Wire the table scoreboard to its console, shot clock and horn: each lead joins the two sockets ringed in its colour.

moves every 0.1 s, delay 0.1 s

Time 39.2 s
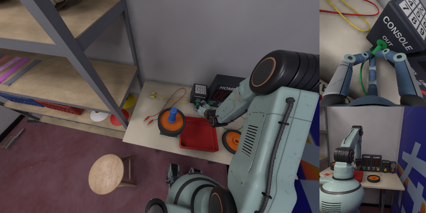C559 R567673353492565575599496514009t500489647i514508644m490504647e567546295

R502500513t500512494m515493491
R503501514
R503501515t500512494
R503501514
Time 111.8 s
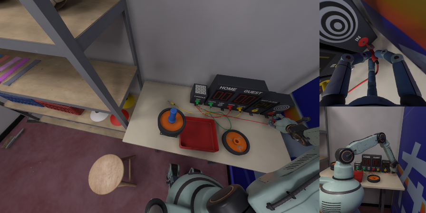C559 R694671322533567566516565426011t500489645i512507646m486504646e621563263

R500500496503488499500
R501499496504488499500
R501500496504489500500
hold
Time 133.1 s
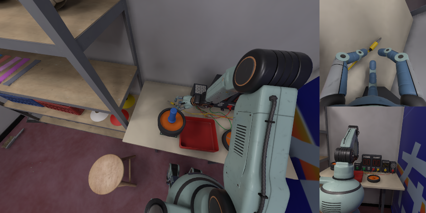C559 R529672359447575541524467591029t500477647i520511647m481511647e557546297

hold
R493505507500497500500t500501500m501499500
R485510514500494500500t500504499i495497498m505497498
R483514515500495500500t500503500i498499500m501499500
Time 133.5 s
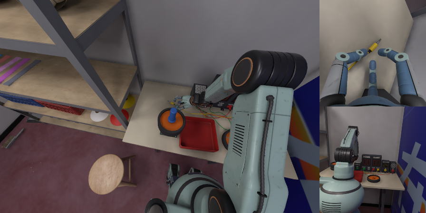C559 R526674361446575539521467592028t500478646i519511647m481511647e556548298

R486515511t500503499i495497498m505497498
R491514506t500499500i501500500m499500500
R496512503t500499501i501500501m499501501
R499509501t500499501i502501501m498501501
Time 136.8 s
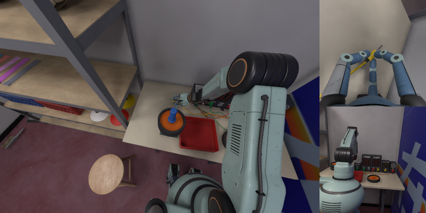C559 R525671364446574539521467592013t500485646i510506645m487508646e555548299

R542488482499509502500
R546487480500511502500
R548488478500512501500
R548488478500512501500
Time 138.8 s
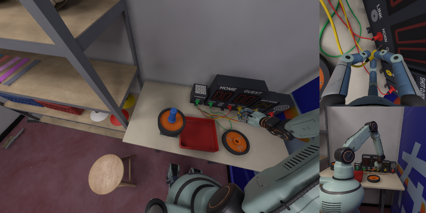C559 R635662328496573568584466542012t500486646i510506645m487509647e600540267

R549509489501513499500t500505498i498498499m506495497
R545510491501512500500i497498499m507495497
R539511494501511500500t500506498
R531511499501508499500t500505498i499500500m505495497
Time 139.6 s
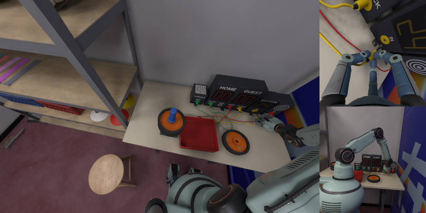C559 R667670324515571569592465516010t500486646i509505645m487509647e613553265

R501503507500501500500t500504499i500500499m504496498
hold
Rt500504498
hold
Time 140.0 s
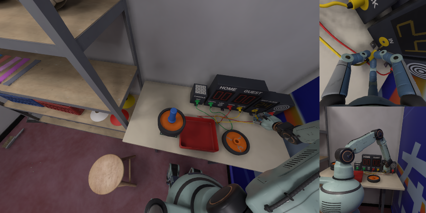C559 R668672327516571569592465515011t500486647i509505644m487509647e614555267

hold
hold
R500499502498497500500
R501499504496495501500
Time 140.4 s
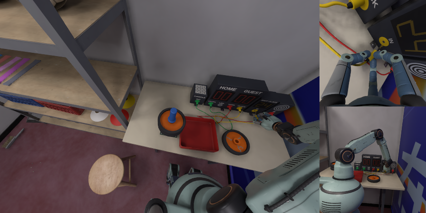C559 R668672327516571569592465515011t500486646i509505644m487509647e614555267

R502499505496495501500
R502499505497496500500
R501499504498498500500
R500500504
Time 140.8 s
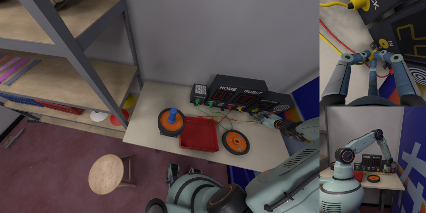C559 R668671329511574566591466523011t500486646i509505644m487509647e614555267

R501500505
R501500505
R501500505
R501500505
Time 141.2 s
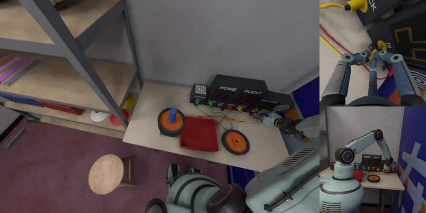C559 R669671331510575565591467524011t500486646i509505644m487509647e613556268

R501500504
R501500503
hold
hold
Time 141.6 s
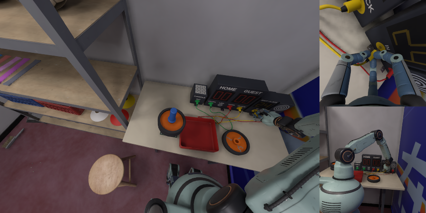C559 R669671333510575565591467524011t500486646i509505644m487509647e613557269

hold
R500504500t500502499m502498499
R500507500t500501500m501500500
R500507499t500498500i502501500m498501500
R500507498501501500500t500496500i504502501m496502500
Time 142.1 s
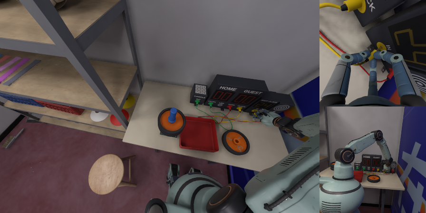C559 R669672333510575566591467524012t500485646i509505643m487509647e614557269

R499508496502502500500t500493500i507504502m493503500
R499509494503502500500t500493500i509505503m494502500
R498508493503502500500t500496500i508506503m497501499
R499507494503503499500i506505502
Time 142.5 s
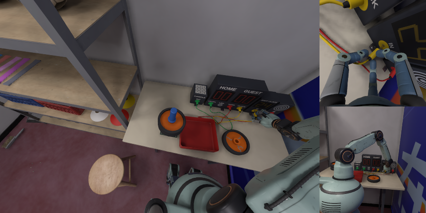C559 R669674331512572568592465521026t500479646i517509645m481512647e615558268

R499504496502502499500i504503501
R499501497501501500500i501502501
hold
Ri497499500
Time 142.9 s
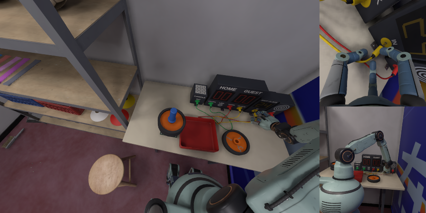C559 R669675329515570570592464517033t500477646i524514647m481512646e615559267

R500500500i496497499
Ri496497499
Rt500505500i498498499m503497500
Ri499499499
R500501499m504498500
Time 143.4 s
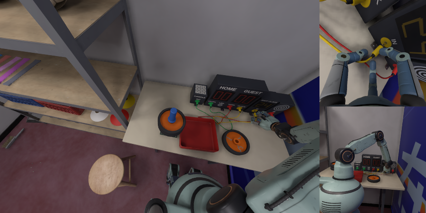C559 R669675329515570570592464517029t500480646i523513647m482511646e615558267

Rt500505500m504498500
Rm504498500
Rt500505500m504498500
Rt500505500m504498500
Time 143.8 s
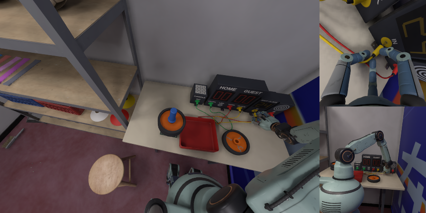C559 R669675328515570570592464517023t500485647i523513647m486508646e616559267

Rt500505500i499499500m504498500
Rt500505500m504497500
Rt500505500m504497500
Rt500500499m504497500
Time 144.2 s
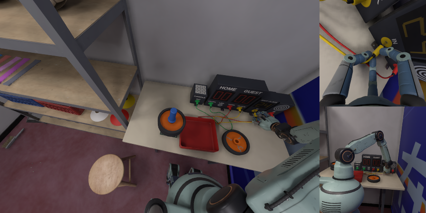C559 R669675328515570570592464517016t500490647i523514647m490506647e616559267

Rm505497500
Rt500505498i495497498m504498498
Rt500510496i489494496m509496494
Rt500514494i484491493m513493490
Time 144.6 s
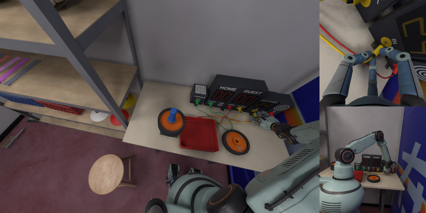C559 R669675328515570570592464517014t500490647i523513647m493504647e616558267

R500500500500500500500
hold
hold
hold
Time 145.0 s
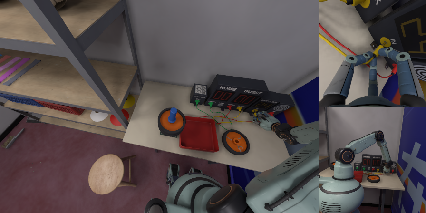C559 R669674328515569571592464516011t500493646i521512645m493505647e616558267

hold
hold
hold
hold
hold
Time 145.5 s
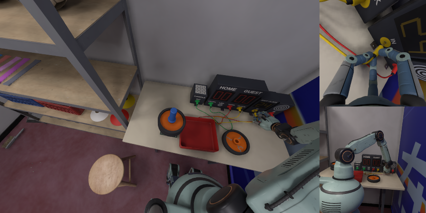C559 R669674328515569571592464516011t500493646i521512645m493505647e616558267

R500501501
R499499502
R499498503
R500498504
R500499506
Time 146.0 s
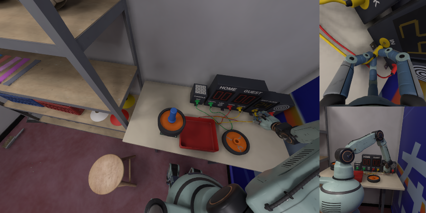C559 R668674329515569571592464516010t500493646i519511645m493505646e615558267

R501500509
R502501510
R502501511
R502501511
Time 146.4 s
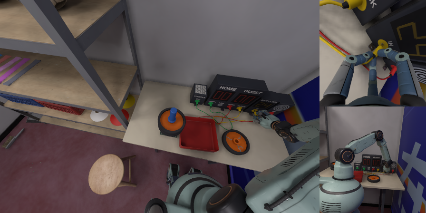C559 R669673331515569570592464516009t500492647i519511645m493504646e615558268

R502501512
R502501514
R502501515
R503501514
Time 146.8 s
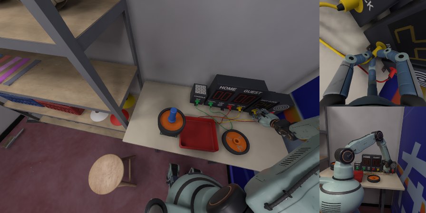C559 R669673334515569570592464516009t500491647i517510644m492503646e615559270

R502501512
R502501511
hold
hold
R500501505t500511494i492496498m512496493
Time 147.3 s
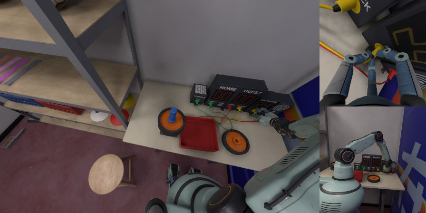C559 R670673335515570570592464516009t500490647i517509643m491502646e615559271

R499500500t500502497i496498500m503501497
R499500498t500491499i501501502m493507500
R499499497t500488500i503501503m490508501
R499499497t500488500i504502503m489508501
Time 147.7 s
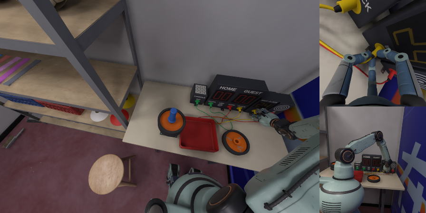C559 R669673334515569571592464516012t500488646i516510644m490504645e614559269

R500497497t500491500m494505501
R499495496t500494500i501500500m498502500
R498492494
R494488493499499500500t500499500
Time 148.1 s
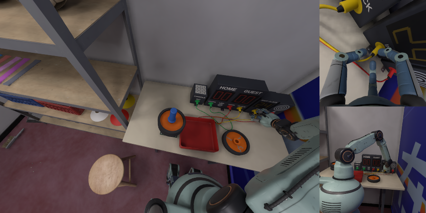C559 R669672332515570570592464517031t500475646i520511647m480512647e614557269

R490486492497497500500t500501500
R484487493495495500500t500503500
R477489494493494500500t500504500
R471491496492492500500
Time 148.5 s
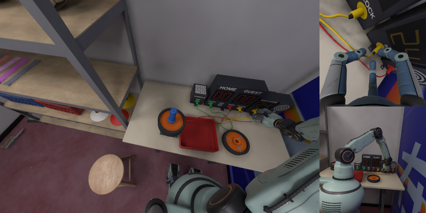C559 R665667329512572568591465521031t500475646i520511647m481512646e611551267

R467493496490491500500
R465495495488490499500
R464495495488489498500
R463495495488488498500
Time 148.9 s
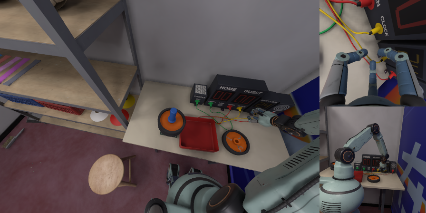C559 R651664327505581558587468538029t500478646i520511647m481512646e603542268

R462495495489488498500
R461494496490488498500
R461494496490488498500
R459494496491488498500
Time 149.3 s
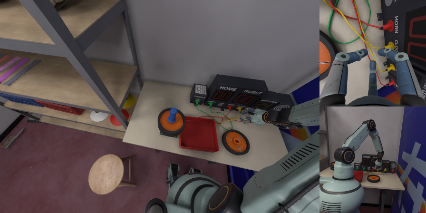C559 R634662325499590544578473557029t500478646i520511647m481512646e593535269

R459494495492489499500
R458494495492489499500
R458495495492489499500
R458495494493489500500
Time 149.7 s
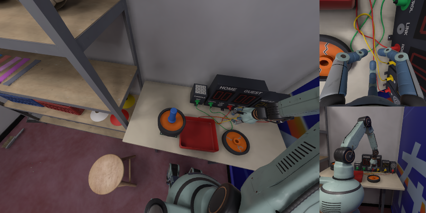C559 R614659322495595531564479574029t500478646i520511647m481512646e580527270

R459495493493490500500
R460495493493490499500
R461495494494489499500
R461496494494488499500
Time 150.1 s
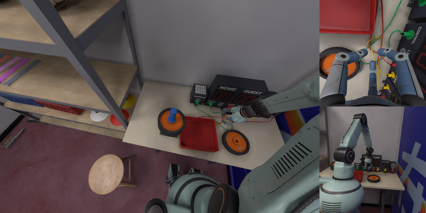C559 R598657319493598521553486583029t500478646i520511647m481512646e573524269

R460496494493488498500
R460495494494487497500
R461496494494487497500
R461497494494487497500
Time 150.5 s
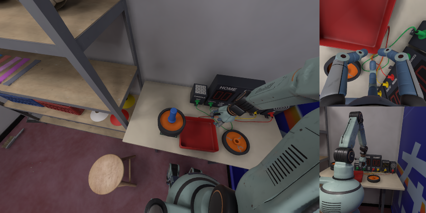C559 R581656316494599511537492593029t500478646i520511647m481512646e563520268

R464499494495488497500
R468503497496489497500
R474508499496491497500
R484513502497494498500
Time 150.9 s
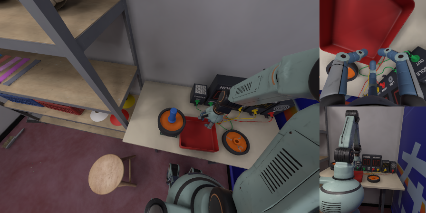C559 R565655314498600503519498598029t500478646i520511647m481512646e556519268

R492515504499496499500
R497511503
hold
hold
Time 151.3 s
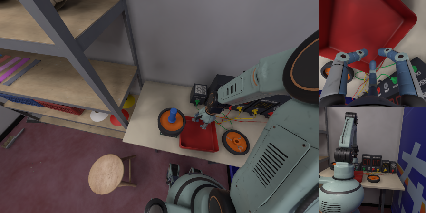C559 R560661315501600500513500599029t500478646i520511647m481512646e554522273

hold
R500510501
R501521502
R501525503
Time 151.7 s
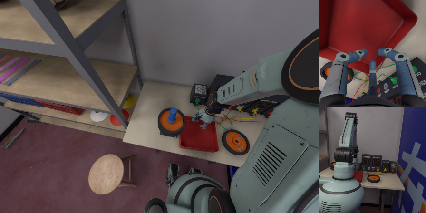C559 R560662315500600500513500599029t500478646i520511647m481512646e554523275

R501523504
R501517507
R502511511
R504505517
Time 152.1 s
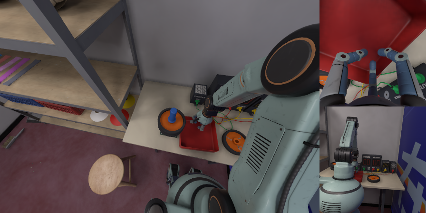C559 R561672317500600500513500599029t500478646i520511647m481512646e555530283

R505501522
R505500526
R505500526
R505500523
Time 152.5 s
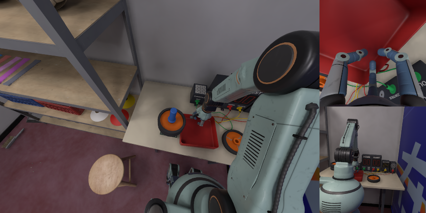C559 R563673326500600500513500599029t500478646i520511647m481511646e556533287

R504500519
R503500512
R501500506
R500498501m500500501
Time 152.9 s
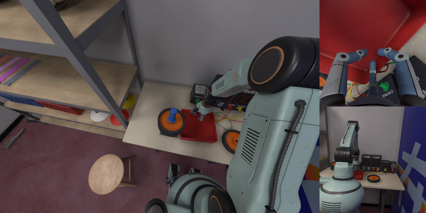C559 R564673334500600500513500599029t500478646i520511647m481511646e557536289

R499495497
R499487493
R498479491
R499474492m500500499
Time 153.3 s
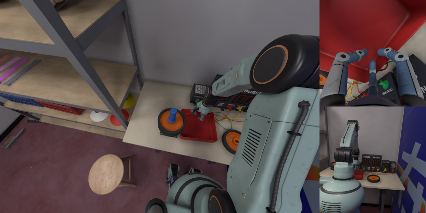C559 R564671333500600500513500599029t500478646i520511647m480511647e556534287

R499475496
R500484498
hold
hold
